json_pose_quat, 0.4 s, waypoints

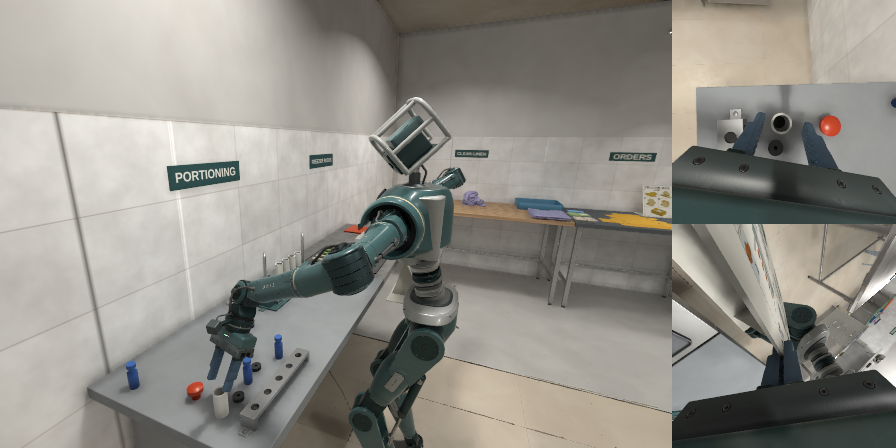R 108 -409 187, -40 61 -68, -87 -1 50, 2. L 352 598 91, 12 44 -89, 97 -26 0, 52. Base. Camera -145 1074 638, 38 -89 -25, -92 -39 1
{"right": {"position": [0.108, -0.409, 0.187], "rotation": [0.048, -0.590, 0.702, 0.396], "gripper": 0.002}, "left": {"position": [0.352, 0.598, 0.091], "rotation": [0.144, -0.772, -0.591, -0.185], "gripper": 0.052}, "base": [0.000, 0.000, 0.000]}

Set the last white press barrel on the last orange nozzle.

{"right": {"position": [0.108, -0.409, 0.188], "rotation": [0.047, -0.589, 0.702, 0.397], "gripper": 0.000}, "left": {"position": [0.352, 0.603, 0.045], "rotation": [0.146, -0.771, -0.592, -0.185]}}
